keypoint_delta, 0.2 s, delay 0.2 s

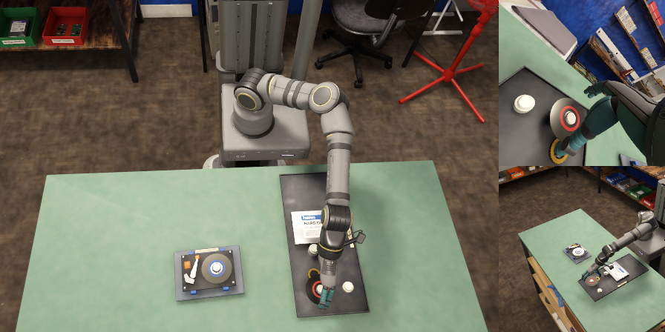R 238 1129 282, -1 100 -7, -16 -7 -98, 81, tips 13 -17 100, 18 95 101, 4 96 102. Base. Camera 1190, 3 87 50, 100 -3 0

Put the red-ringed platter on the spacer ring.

R500503500501500501501500501t501499499i500499500m500499500 B500500500
